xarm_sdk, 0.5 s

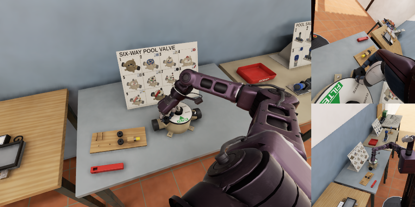R 392 -323 928, 0 0 -100, 17 99 0, 11, tips 12 23 104, 12 56 105, 5 38 52, -8 35 47, -18 35 43. Base. Camera 113 -51 1461, 53 -40 -75, -61 -79 0
arm.set_servo_cartesian([391.7, -322.9, 928.0, -179.8, 0.0, 170.3])
arm.set_gripper_position(117)
arm.move_thumb(12.5, 23.1, 104.3)
arm.move_index(12.4, 55.8, 105.2)
arm.move_middle(5.2, 37.8, 52.4)
arm.move_ring(-8.1, 35.2, 47.2)
arm.move_little(-18.5, 35.2, 43.0)
base.move(0.0, 0.0, 0.0)

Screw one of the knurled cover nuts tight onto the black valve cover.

arm.set_servo_cartesian([391.2, -323.3, 928.6, -179.8, 0.0, 170.3])
arm.set_gripper_position(181)
arm.move_thumb(12.3, 18.9, 104.5)
arm.move_index(12.2, 59.8, 105.7)
arm.move_middle(5.2, 37.3, 53.1)
arm.move_ring(-8.2, 35.3, 47.0)
arm.move_little(-18.3, 34.7, 44.0)
base.move(0.2, 0.0, 0.0)
